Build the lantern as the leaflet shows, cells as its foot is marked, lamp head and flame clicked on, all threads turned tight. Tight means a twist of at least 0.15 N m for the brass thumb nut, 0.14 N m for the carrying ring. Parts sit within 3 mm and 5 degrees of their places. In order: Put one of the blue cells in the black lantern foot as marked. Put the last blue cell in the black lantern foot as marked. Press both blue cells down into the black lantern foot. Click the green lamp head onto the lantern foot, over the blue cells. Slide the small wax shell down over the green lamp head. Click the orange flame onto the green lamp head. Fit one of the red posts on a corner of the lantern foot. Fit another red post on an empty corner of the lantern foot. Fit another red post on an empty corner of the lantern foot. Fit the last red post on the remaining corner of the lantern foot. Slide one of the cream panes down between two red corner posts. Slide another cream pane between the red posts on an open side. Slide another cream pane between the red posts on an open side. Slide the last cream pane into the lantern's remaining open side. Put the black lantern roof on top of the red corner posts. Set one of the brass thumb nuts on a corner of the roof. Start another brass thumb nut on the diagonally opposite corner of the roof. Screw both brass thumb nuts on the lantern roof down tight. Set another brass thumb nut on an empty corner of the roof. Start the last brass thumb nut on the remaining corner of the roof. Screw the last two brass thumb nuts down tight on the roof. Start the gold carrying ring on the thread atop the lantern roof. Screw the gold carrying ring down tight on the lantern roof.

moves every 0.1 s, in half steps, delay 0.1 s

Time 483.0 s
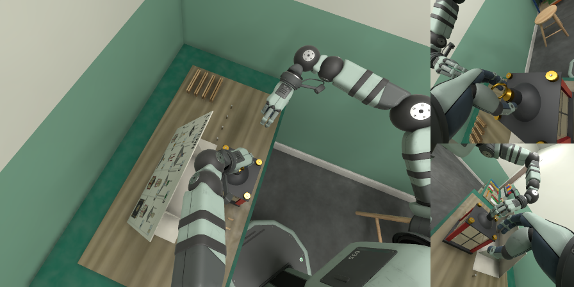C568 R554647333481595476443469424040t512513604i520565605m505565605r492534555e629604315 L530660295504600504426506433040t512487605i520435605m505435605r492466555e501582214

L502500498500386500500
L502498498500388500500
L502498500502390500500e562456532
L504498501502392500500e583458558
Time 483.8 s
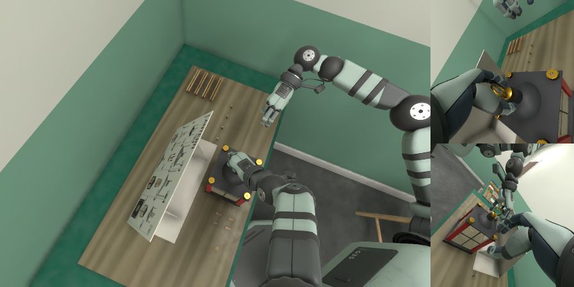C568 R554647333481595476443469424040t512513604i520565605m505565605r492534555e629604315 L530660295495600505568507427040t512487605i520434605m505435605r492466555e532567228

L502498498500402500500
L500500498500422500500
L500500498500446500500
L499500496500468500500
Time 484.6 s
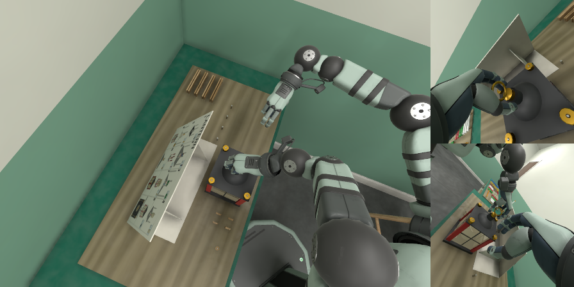C568 R555647333481595476443469424040t512513604i520565605m505565605r492534555e629604315 L531660295493600502598508481040t512487605i520434605m505435605r492466555e548573240

L500500498500502500500t500496500i500503500m501504500
L500500498500504500500t500494500i500505500m501505500
L501500496500512500500i500505500m500505500
L499498496500524500500t500495500i500505500m500505500
L499498496500546500500t500495500i500505500m500505500e461484475
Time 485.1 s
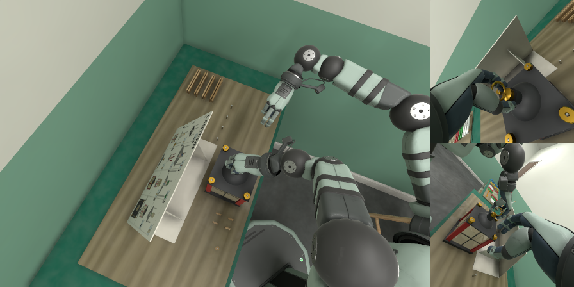C568 R555647333481595476443469424040t512513604i520565605m505565605r492534555e629604315 L531661295492600502596508475030t512482605i520439605m505440605r492466555e547571239

L497498495500568500500i500505500m500505500
L497500495500588498500t500495500i500505500m500506500
L497500495500600498500t500495500i500505500m500501500
L499500496502604498500t500498499i500501499m500501499
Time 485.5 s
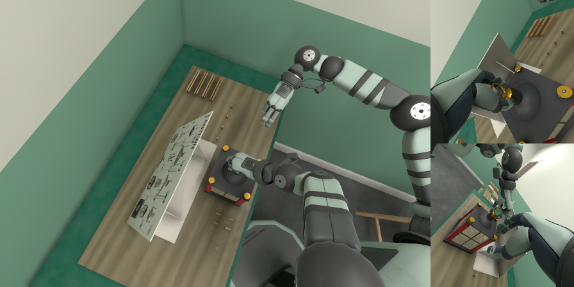C568 R555647333481595476443469424040t512513604i520565605m505565605r492534555e629604315 L531660295495600504571507430021t513478605i520444606m505445606r492466555e531567227

L500500498502604500500t500493498i499503499m500503498r500500499
L500500498500604500500t500489496i499506498m500506497r500500497e396532434
L500498498500604500500t501488496i499507498m500507497
L502498498502606500500m500506498
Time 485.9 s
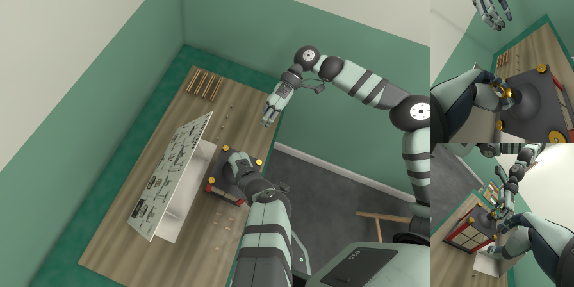C568 R554647333481595476443469424040t512513604i520565605m505565605r492534555e629604315 L530661295499600506504506400019t513476604i520444605m505445605r492466553e509572213

L502498500502610500500t500489497r500500498
L502498500502610500500r500500498
L502498498502610500500r500500498
L502498498502610500500
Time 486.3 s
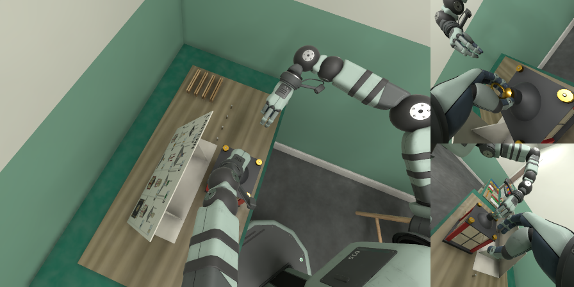C568 R554647333481595476443469424040t512513604i520565605m505565605r492534555e629604315 L530661295504600505433506426019t513477604i520445605m505445605r492466551e502581215

L502498498500610500500r500500498
L502498498500608500500
L503498497500608502500
L503498497500608502500r500499498
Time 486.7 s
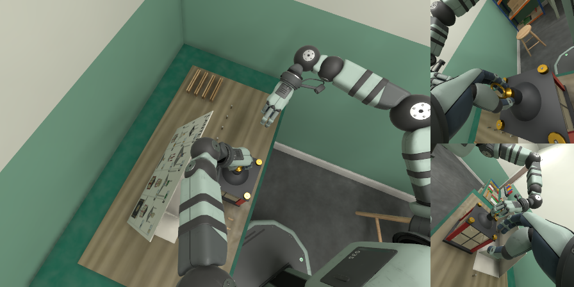C568 R554647333481595476443469424040t512513604i520565605m505565605r492534555e629604315 L530661296507600500400507495019t513477604i520444605m505445605r492466549e507588232

L503498497500608502500
L503498497500600500500
L503498495498588500500e556536560
L501498494498568500500t499489497r500499499
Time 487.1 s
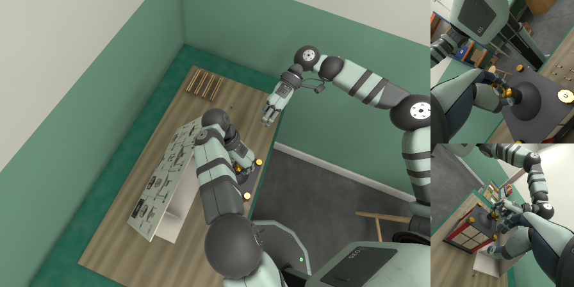C568 R554647333481595476443469424040t512513604i520565605m505565605r492534555e629604315 L531661296505600496423506564019t513477604i520445605m505445605r492465547e519595246

L501498494500546500500
L501498494500524500500
L501498496500510502500
hold
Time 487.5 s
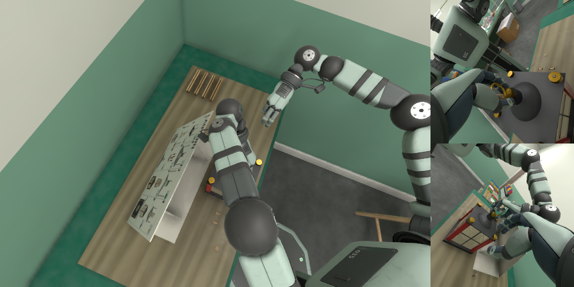C568 R554647333481595476443469424040t512513604i520565605m505565605r492534555e629604315 L531660296503600494445507583019t513477604i520445605m505446605r492464546e523597250

hold
Lt500490498i499505499m500504499
Lt500496499i500502499m500502499
Lt500501500i500499500m500500499
Lm500499500
L499498496t500501500i500499500
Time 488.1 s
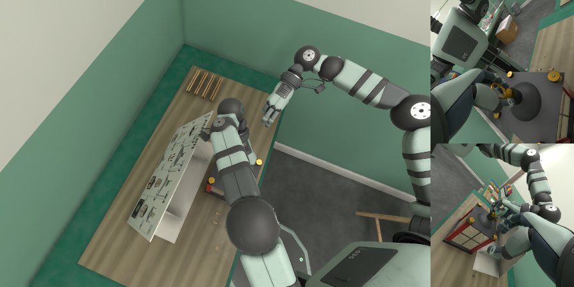C568 R554647333481595476443469424040t512513604i520565605m505565605r492534555e629604315 L531660296502600494445507583023t513479604i520443605m505444605r492464546e523597250

Li500499500m500499500
Lt500502500i500498500m500498500
Lt500506500i500494500m500492500r500501502
L501498496t500508500i500492500m500490500r500501504
Lt500506500m500493500r500501505
Lr500501505
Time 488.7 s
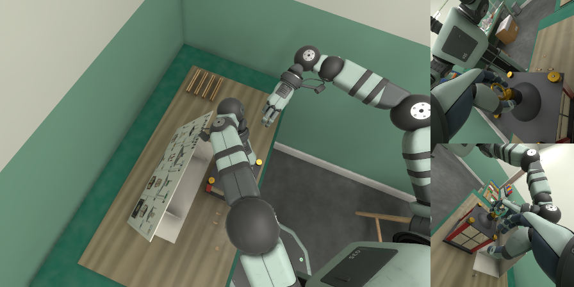C568 R554647333481595476443469424040t512513604i520565605m505565605r492534555e629604315 L531660296502600494445507583036t513485604i520437605m505436605r492465549e523597250

Lr500501505
hold
L501500496500496500500
L499500496500492500500r500500501
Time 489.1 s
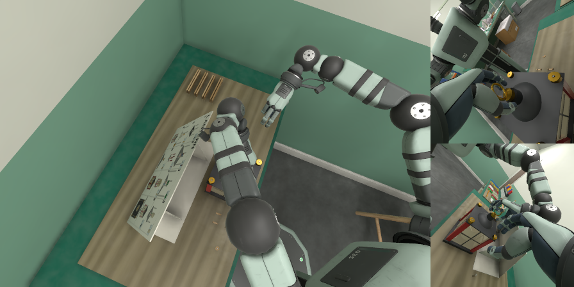C568 R554647333481595476443469424040t512513604i520565605m505565605r492534555e629604315 L531660296502600494445507583039t513487604i520435605m505435605r492466555e523597250

L499498496500476498500
L499498496502454498500
L499498496500426500500
L499496496500404500500
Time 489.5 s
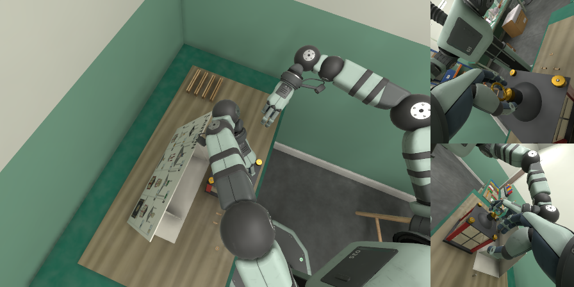C568 R555647333481595476443469424040t512513604i520565605m505565605r492534555e629604315 L531660296504600495427506568039t513487604i520435605m505435605r492466555e517594245

L499496494500392500500
L499498494500388500500
L501498496500386500500
L502498498502388500500e455474410
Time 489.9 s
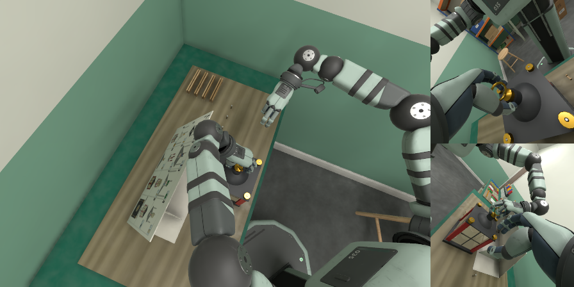C568 R554647333481595476443469424040t512513604i520565605m505565605r492534555e629604315 L531660295506600499400506496039t513487604i520435605m505435605r492466555e505586227

L502498498502388500500
L501500496502388500500
L502498498500388500500
L502500498500386500500
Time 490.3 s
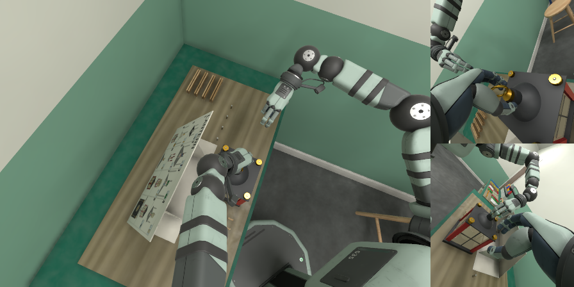C568 R554647333481595476443469424040t512513604i520565605m505565605r492534555e629604315 L530661295504600504434506425039t513487604i520435605m505435605r492466555e501580212

L502498500502388500500
L502498500502392500500e559458532
L502498500500394500500e582460557
L502498500500394500500
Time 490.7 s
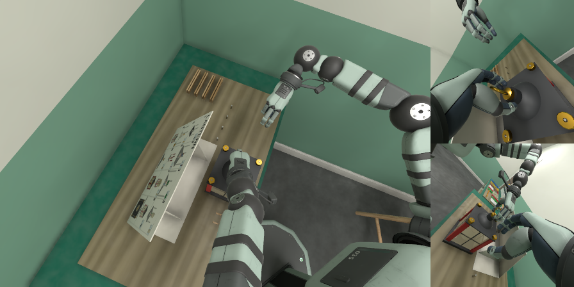C568 R554647333481595476443469424040t512513604i520565605m505565605r492534555e629604315 L530661295499600506507506400039t513487604i520435605m505435605r492466555e512571216

L504498501500392500500
L504498501502390500500
L504498499502394500500
L502500498500404500500e585528570
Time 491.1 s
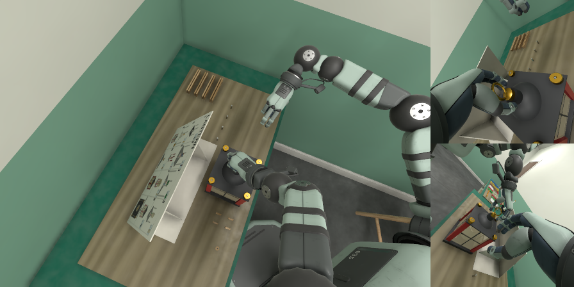C568 R555647333481595476443469424040t512513604i520565605m505565605r492534555e629604315 L531660295494600505574507434039t513487604i520435605m505435605r492466555e538568232

L500500498500422500500
L498500498500444500500
L499500496500468500500
L499500496500486500500
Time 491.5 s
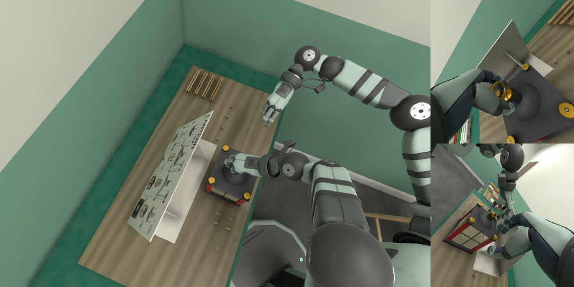C568 R554648333481595476443469424040t512513604i520565605m505565605r492534555e629604315 L531660295493600502597508478039t513487604i520435605m505435605r492466555e547573240

hold
hold
L500498498
L500498498500502500500t500497500i500503500m500503500
L498500498500504500500t500495500i500505500m500505500
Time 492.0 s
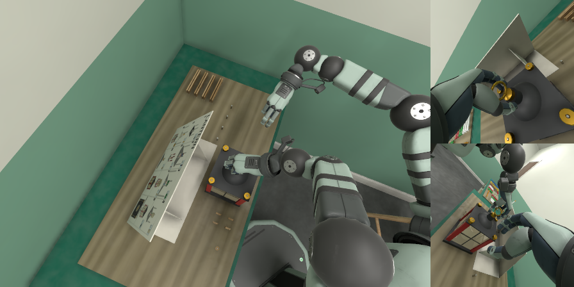C568 R555647333481595476443469424040t512513604i520565605m505565605r492534555e629604315 L531660295493600502598508481039t513487604i520435605m505435605r492466555e547573240

L499500496500510500500
L499500496500516500500t500496500i500504500m500505500
L499498496500534500500t500496500i500504500m500505500
L498498498500556500500t500496500i500504500m500505500
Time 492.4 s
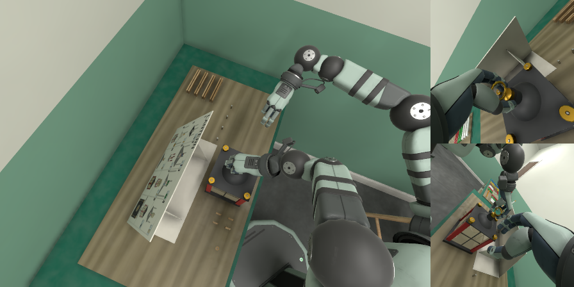C568 R555647333481595476443469424040t512513604i520565605m505565605r492534555e629604315 L531661295492600502596508472029t513482604i520440605m505441605r492466555e545571238

L499500496500578500500t500496500i500504500m500505500
L497500495500596498500t500496500i500504500m500505500
L499500496500606498500t500501500i500504500m500499500e375498427
L499500496502606498500t500497499i499501499m500501499e373516425
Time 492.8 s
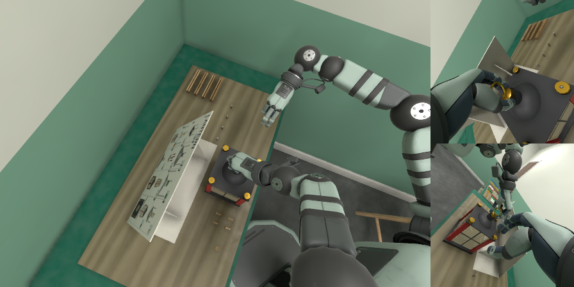C568 R555647333481595476443469424040t512513604i520565605m505565605r492534555e629604315 L530661295495600505564507423021t513478605i520444605m505445606r492466555e527567226

L498500498502604500500t500492498i499503499m500503498r500500498
L500498498500602500500t500487497i499505499m500506498
L502498498500604500500t500491498i499506499r500500497
L502498498502608500500t500491498
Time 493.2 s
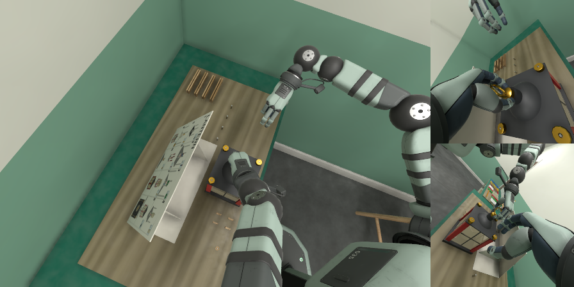C568 R554647333481595476443469424040t512513604i520565605m505565605r492534555e629604315 L530661295500600506495506400019t513477604i520444605m505445605r492466553e506575212

L502498498502610500500i499507498r500500498
L502498498502612500500r500500498
L502498498502612500500r500500498
L502498498500612500500
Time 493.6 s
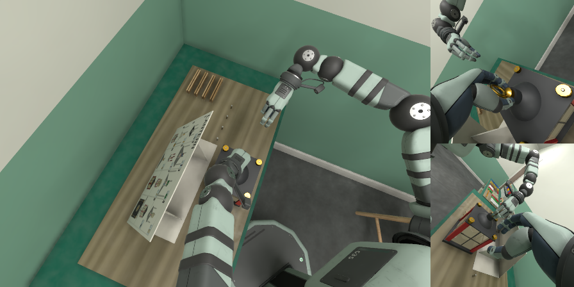C568 R554647333481595476443469424040t512513604i520565605m505565605r492534555e629604315 L530661296505600504426507434019t513477604i520444605m505446605r492466551e501583217

L503498497500612500500t500490497r500500498
L503498497500614500500t500491498i499506499r500500498
L503498497500612500500t499493498i500505499m500503499
L503498497500612502500r500499499
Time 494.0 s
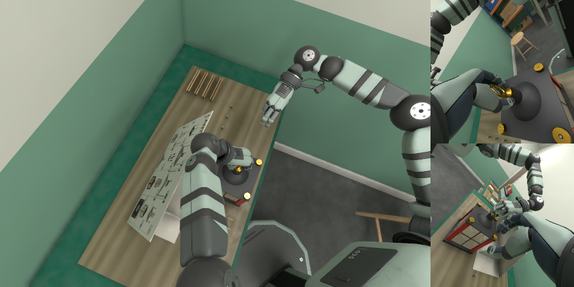C568 R554647333481595476443469424040t512513604i520565605m505565605r492534555e629604315 L531661296507600499401507508019t513477604i520444605m505446605r492466549e509590235

L503496495500608502500
L501498494500598500500r500499499
L501498496500584500500
L501496496500562502500
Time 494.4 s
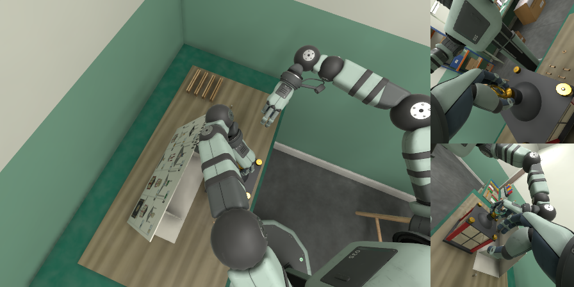C568 R555648333481595476443469424040t512513604i520565605m505565605r492534555e629604315 L531661296504600495432507573020t513477604i521444605m505446605r492465548e521597248

L499498496500540502500r499499499e532512522
L499498496500520500500
hold
hold
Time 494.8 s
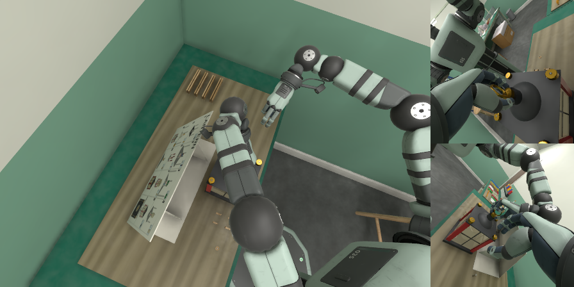C568 R555647333481595476443469424040t512513604i520565605m505565605r492534555e629604315 L531661296502600494453507588020t513477604i521444605m505445605r491464547e525597251

Lt500495499i499503499m500502499
Lt500499500i500501500m500501500
Lt500501500i500499500m500499500
hold
Lt500501500i500499500m500499500
Lt500501500i500499500m500499500
Lt500503500i500497500m500496500
Lt500507500i500493500m500492500r500501503
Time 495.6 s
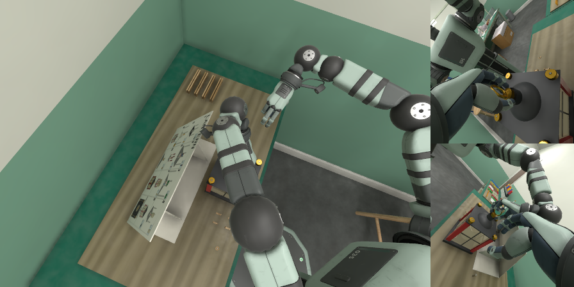C568 R554647333481595476443469424040t512513604i520565605m505565605r492534555e629604315 L531660296502600494453507588025t513480604i521442606m505443605r491464547e525597251

Lt500507500i500492500m500492500r500501504
Li499494500m500494500r500501504
Lt500503500r501501505
Lr501501504
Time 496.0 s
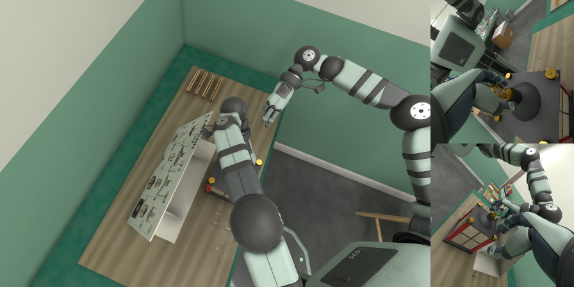C568 R554647333481595476443469424040t512513604i520565605m505565605r492534555e629604315 L531660296502600494453507588039t513486604i520434606m505435605r491465551e525597251

L501498496500498500500r500501504
L501498496500496500500
L501500496500488500500
L501500496500470500500
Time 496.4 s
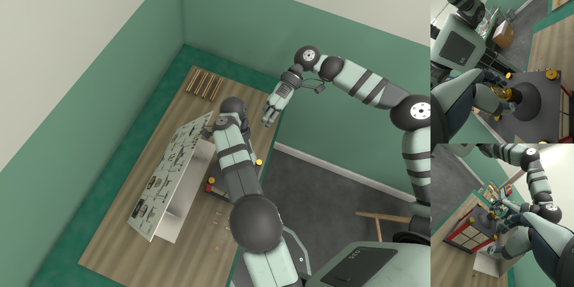C568 R555647333481595476443469424040t512513604i520565605m505565605r492534555e629604315 L531660296502600494449507586040t513487604i520434606m505434605r491466555e524597250

L499498496500448500500
L497496495500424500500
L499496494502406500500
L499498494502398500500
